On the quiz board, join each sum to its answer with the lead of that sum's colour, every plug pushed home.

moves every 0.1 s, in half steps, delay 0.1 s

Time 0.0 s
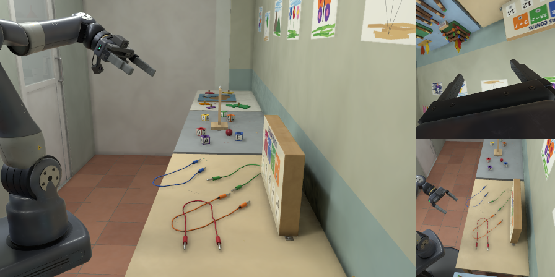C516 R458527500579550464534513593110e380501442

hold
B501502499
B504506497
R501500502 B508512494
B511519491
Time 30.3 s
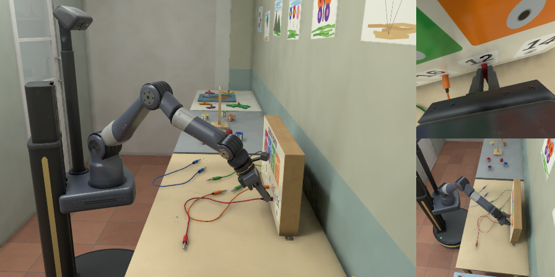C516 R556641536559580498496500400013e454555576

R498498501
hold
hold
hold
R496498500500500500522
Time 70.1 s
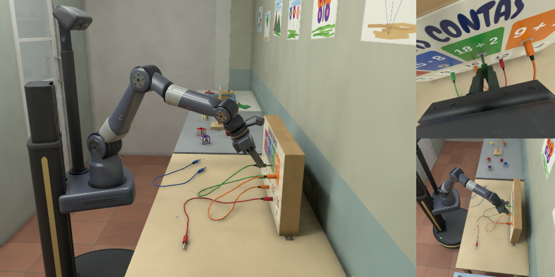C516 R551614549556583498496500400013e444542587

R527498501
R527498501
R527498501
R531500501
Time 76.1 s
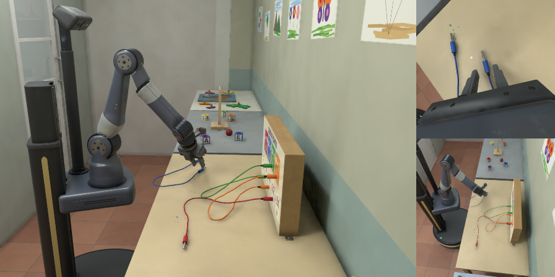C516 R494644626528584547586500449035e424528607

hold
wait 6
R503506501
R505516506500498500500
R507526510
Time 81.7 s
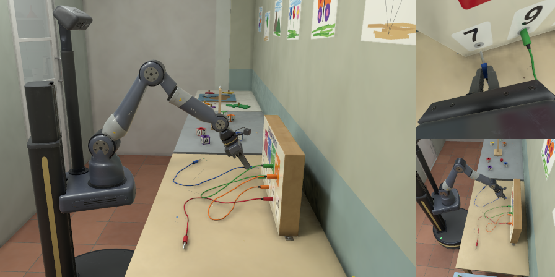C516 R547640612554584498496501400013e446539613

hold
R508498499
R517498499
R519500498
R517498499
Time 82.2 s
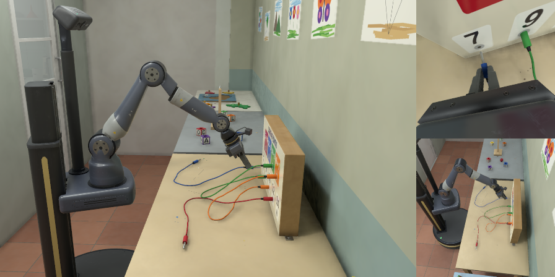C516 R548640612554584498496501400013e448540612

R513498499
R513498499
hold
R502498499
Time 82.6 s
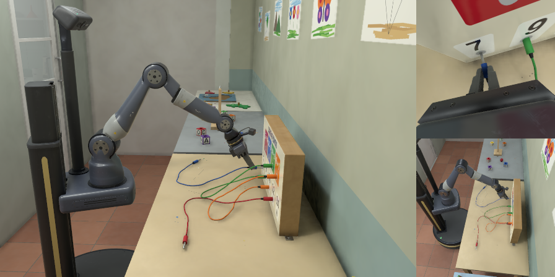C516 R552640612554584498496501400013e450542612

hold
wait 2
R511498500
R523498498
R528498498
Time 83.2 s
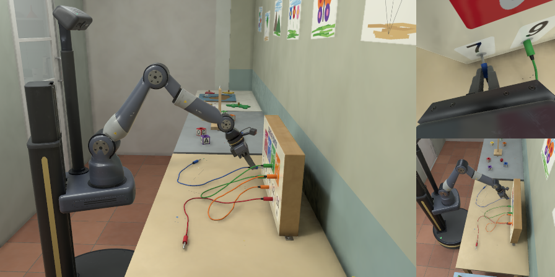C516 R553640612554584498496501400013e451543612

R528498498
R528498498
R534498498
R534498498
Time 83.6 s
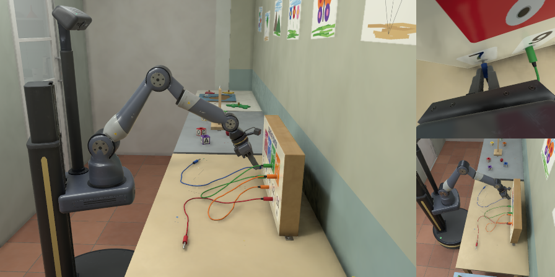C516 R557640612553585498496500400013e454545612

R530498499
hold
hold
R519498498
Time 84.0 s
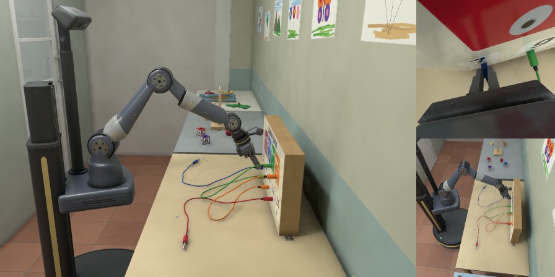C516 R558640611552585498496500400013e455546612

R508498499
R500498500
R496498500
R493496499
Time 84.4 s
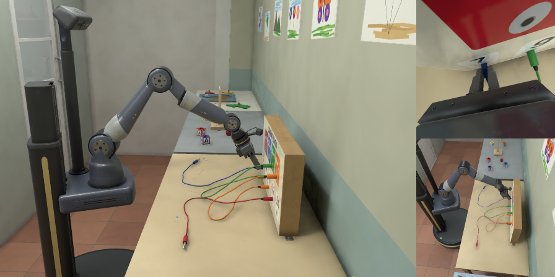C516 R558641611553585498496501400013e454545612

hold
hold
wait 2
R497498499
hold
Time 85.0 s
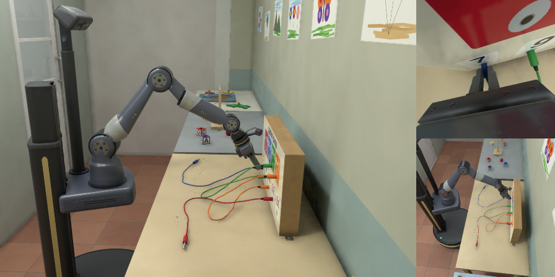C516 R558641611554584498496501400013e454545612

hold
hold
R497498499
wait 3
R497498499500500500522
hold
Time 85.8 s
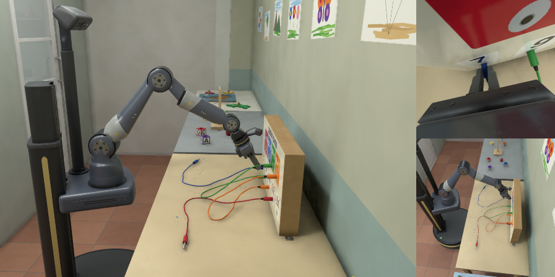C516 R558641611554584498496501400013e454545612

hold
R500498500
hold
hold
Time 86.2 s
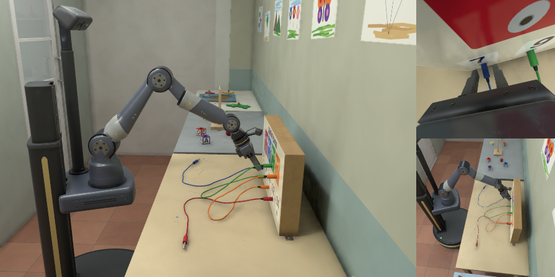C516 R558641611554584498496501400035e454545612

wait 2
R496496500
R487488501499496498500
R476476504499488498500
R459468512500478500500
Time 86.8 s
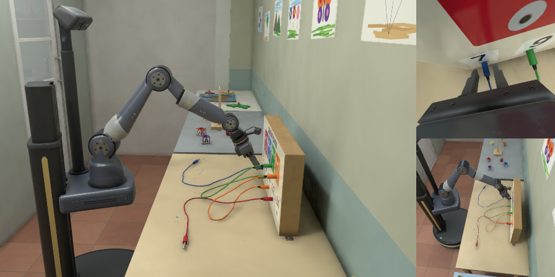C516 R557639612555584499499500400035e453544612

R444468521500470500500
R428474535500464500500
R415482545501462502500
R405490552501462502500
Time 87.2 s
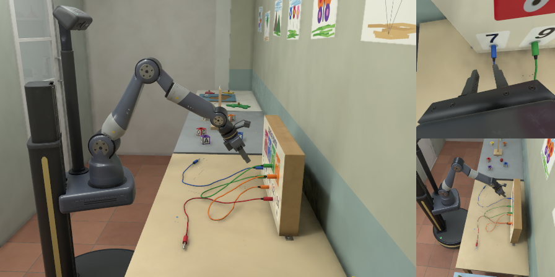C516 R543633618553584512522500402035e443537612

R400498556502462499500
R399506559502464499500
R402510560500466500500
R400512561500466500500
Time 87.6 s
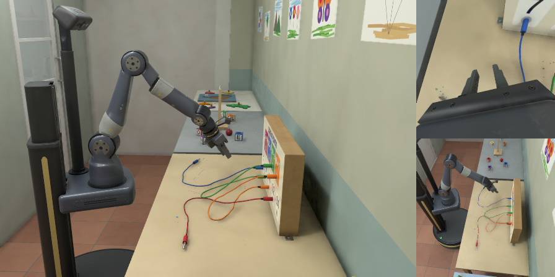C516 R522633630548583526548500412035e429530613

R400514561501464502500
R404516559501462502500
R409520556500462500500
R418524552500462500500
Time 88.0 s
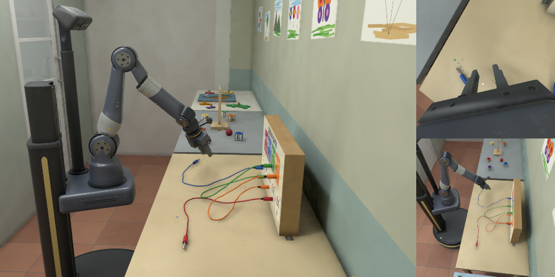C516 R501636644540584538570500428035e419526615

R435526545501462502500
R456524533501464502500
R473522523500470500500
R488518512500480500500
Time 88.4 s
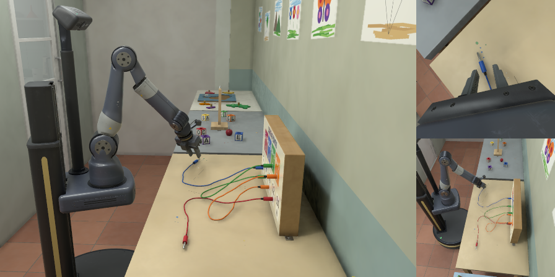C516 R488642653528584547586500450035e418526616

R497510503500490500500
R500504500
hold
hold
hold
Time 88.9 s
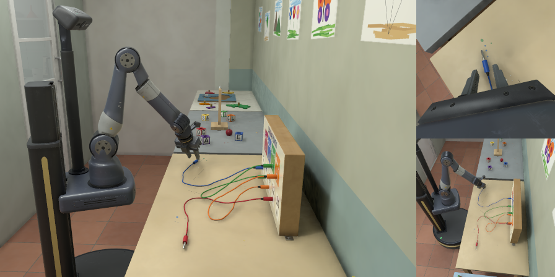C516 R487644654525584549590500455035e421527617

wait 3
R502500499
hold
hold
R500500500
R501506502
R502516505
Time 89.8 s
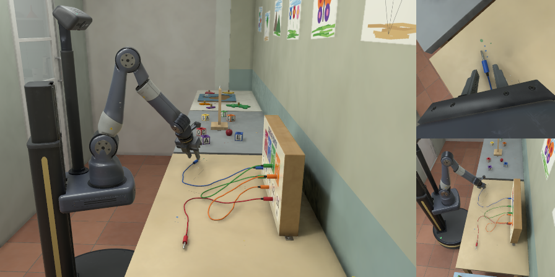C516 R487644654525584549590500455035e422527617

R505524511
R506530513
R504524509
R502512504
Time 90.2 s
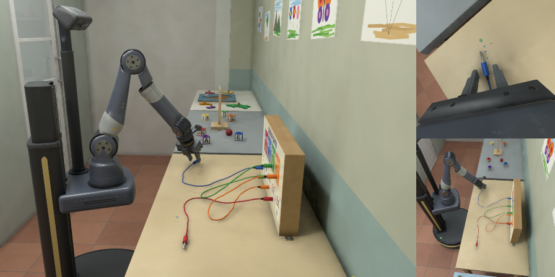C516 R488649656524584549590500455035e427529619

R501504502
hold
hold
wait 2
R500500500502500499466
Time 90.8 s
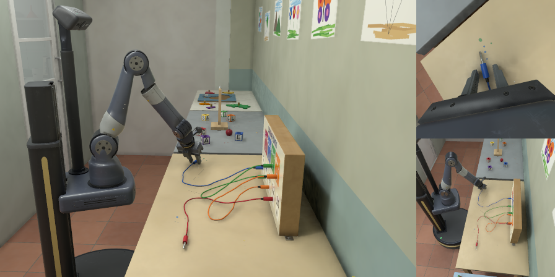C516 R489651657524584549590500455035e429530619

hold
R499500498
R501500497500500500500
hold
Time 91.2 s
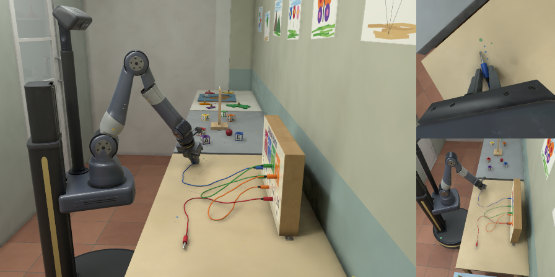C516 R489651657524583549590500456014e429530619

hold
R500500500
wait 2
R501488497500504500500
R504472494500508500500
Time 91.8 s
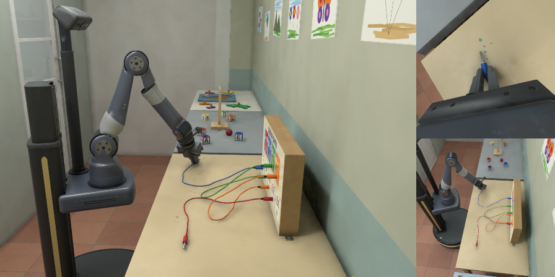C516 R489651657525584549589500455012e429530619

R508454483500518500500
R517438470500526500500
R530434449500530500500
R541436431500534500500
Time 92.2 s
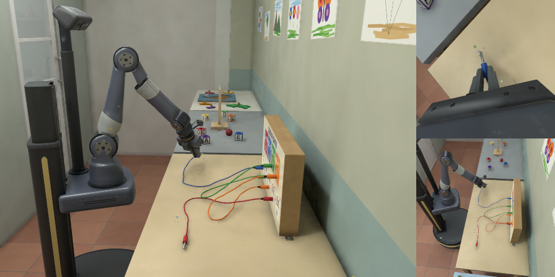C516 R492640652532583545582500442012e420526617

R547444419500532500500
R550454416498530501500
R553460414498528501500
R553464413500526500500
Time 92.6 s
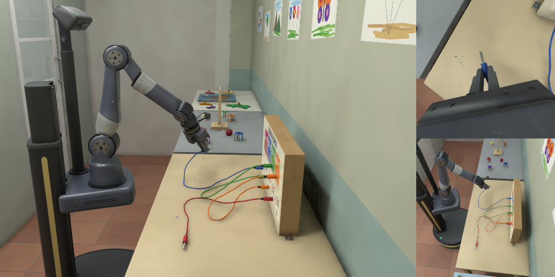C516 R502628634541584536566500425012e413524612

R552468411500526500500
R554472410499524498500
R554472410499524498500
R555474409500526500500
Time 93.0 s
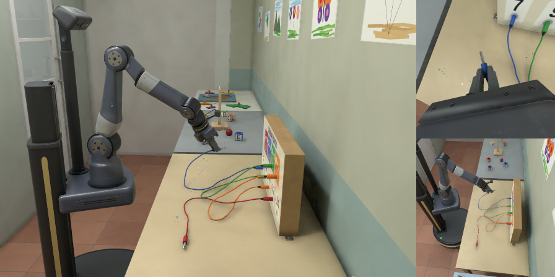C516 R514621614548583528550501414012e415525609

R556478411500526500500
R558478410500526500500
R558478410499528498500
R559482412497530499500
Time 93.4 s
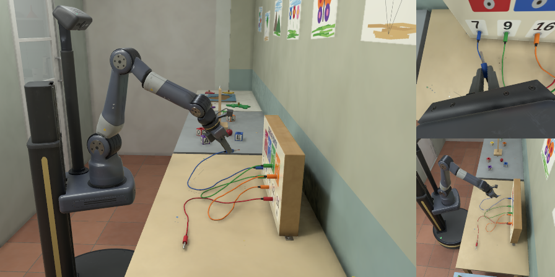C516 R527616594552583519532501405012e422527604

R561486417497534499500
R561488426500536500500
R552494446499532498500
R541498468499526498500
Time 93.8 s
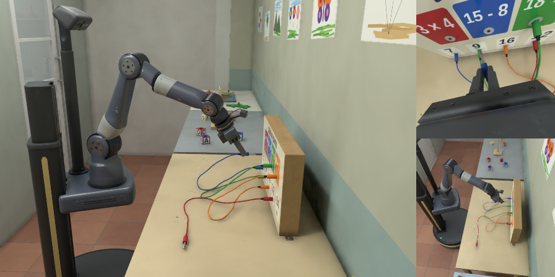C516 R540614577555584505508501400012e431531599

R527500486499518498500
R514502496500510500500
R504502500
R500498500
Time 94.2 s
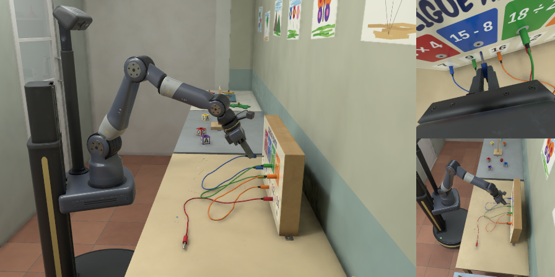C516 R545614574555583498496501400012e436534599

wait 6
R498498501
hold
hold
R509500500
R520500500
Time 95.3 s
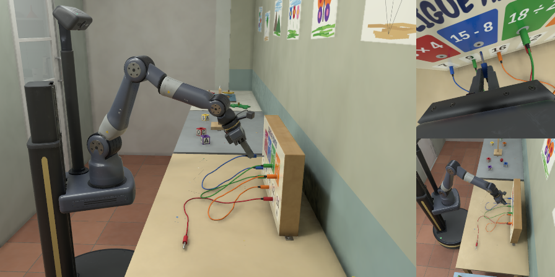C516 R545614574555583498496501400012e436534599

R520500500
R515498500
R513498501
R513498501
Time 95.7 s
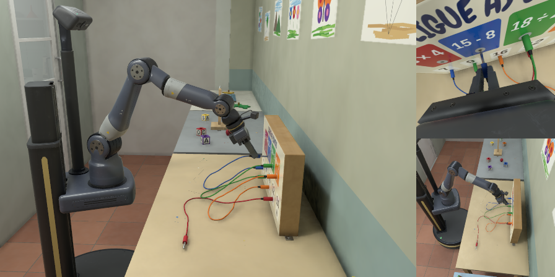C516 R549614574555583499496501400012e440536598

hold
hold
hold
hold
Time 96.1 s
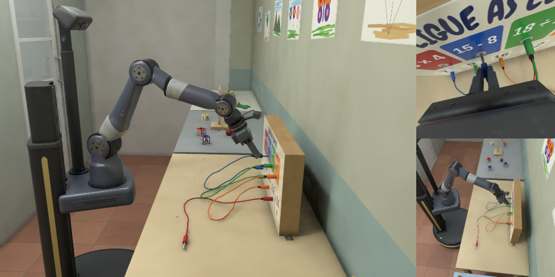C516 R551614574555583499496501400012e441537598

hold
R511500500
R523500498
R528500498
R526500499499502498500
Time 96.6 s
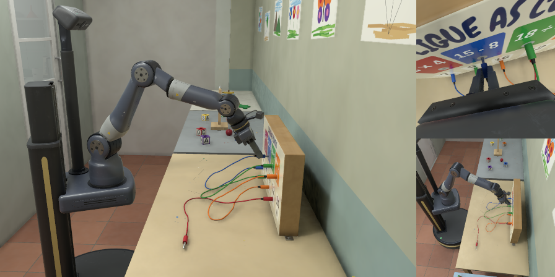C516 R554614574555584499496501400012e443538598

R526500499
R528500498
R526498499
R528498498
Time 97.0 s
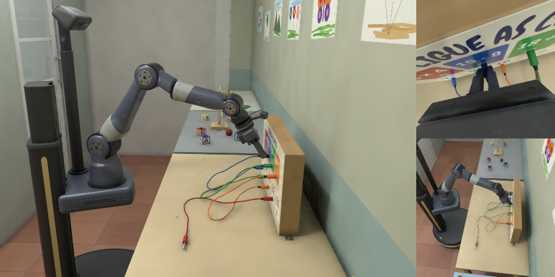C516 R557614574554584498496501400012e446541597

hold
hold
R517498499
R506500499
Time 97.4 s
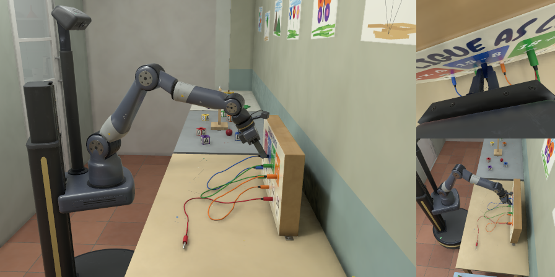C516 R557614574553585498496501400012e447542597

R500500500
R494500501
R493498499
hold
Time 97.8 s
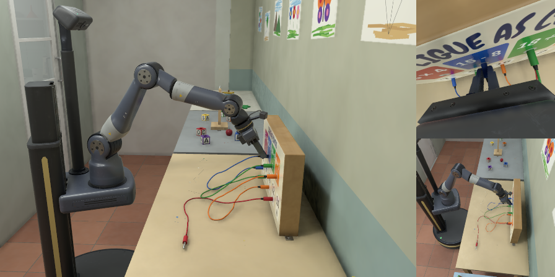C516 R557614574556583498495500400012e446540597

hold
R494498501
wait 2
R497498499500500500500
hold
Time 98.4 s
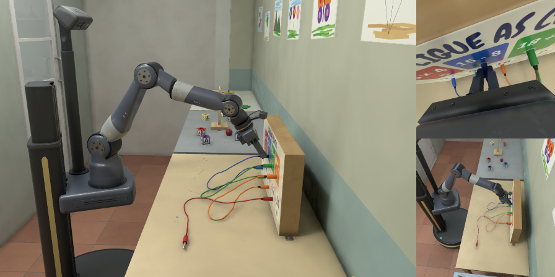C516 R557614574556583498495500400012e445540597

hold
hold
R498498501
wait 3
R497498499500500500522
hold
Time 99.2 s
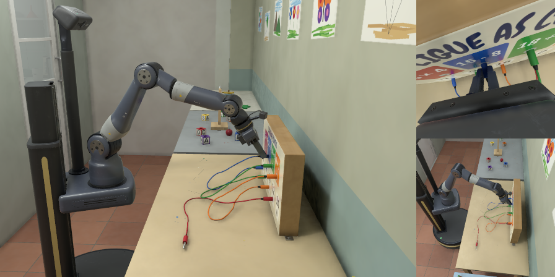C516 R557614574556583498495500400012e445540597

hold
hold
hold
hold
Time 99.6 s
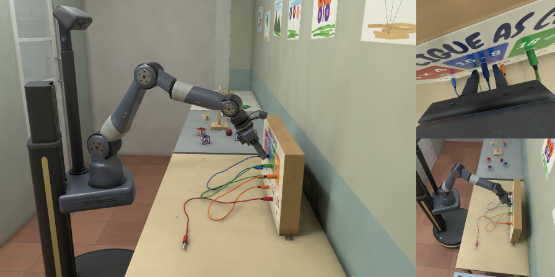C516 R557614574556583498495500400034e445540597

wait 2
R497498499
R488490499500504500500
R480482494500512500500
R470476487500522500500
R462476475500530500500
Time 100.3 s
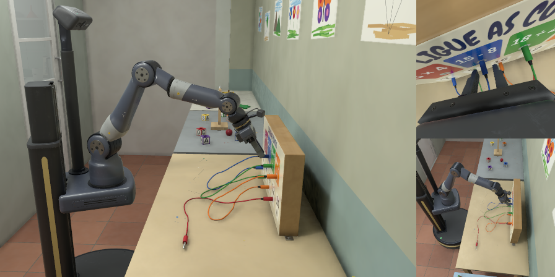C516 R554612573555583494489500401034e443538598

R453480460500536500500
R444490444500538500500
R436498432499538498500
R433506425499538498500
